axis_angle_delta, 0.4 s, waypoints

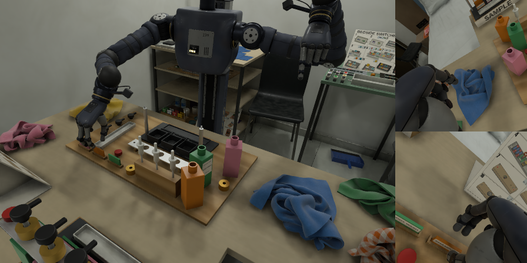R 698 -137 874, 0 0 -100, 98 -20 0, 29, tips 15 24 124, 24 67 125, 6 69 125, -10 40 66, -21 39 60. L 413 450 1129, 0 0 -100, -100 0 0, 72, tips 15 12 123, 15 -105 124, 6 -44 74, -10 -40 67, -21 -38 60. Base. Camera 1227 435 1357, -80 -31 -52, -38 92 3

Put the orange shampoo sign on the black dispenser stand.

right position: 0.0 0.0 -0.5; rotation: -0.15 -0.99 -0.01 0.1; gripper: 2.6; thumb: -0.1 0.2 0.0; index: 0.0 0.0 0.0; middle: 0.1 -0.1 0.0; ring: 0.0 0.0 0.0; little: 0.1 0.1 0.0
left position: 0.0 0.0 0.0; gripper: 7.2; thumb: 0.0 0.0 0.0; index: 0.0 0.0 0.1; middle: 0.0 0.0 0.0; ring: 0.0 0.0 0.0; little: 0.0 0.0 0.0
base: 0.0 0.0 0.0
